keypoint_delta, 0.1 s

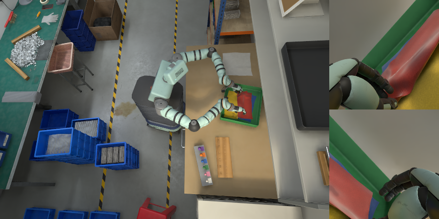R 413 1521 547, 33 94 -10, 90 -34 -26, 41, tips 12 13 105, 18 67 106, 3 67 105. L 430 1559 743, 26 96 -8, -92 27 27, 7, tips 13 -30 104, 18 -50 105, 4 -50 106. Base. Camera 1592, -12 92 37, 99 13 0

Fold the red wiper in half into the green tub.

R500500500496502501504499499t500500500i500500500m500500500 L500499500495502502503500499t500503500i500498500m500499499 B500500500
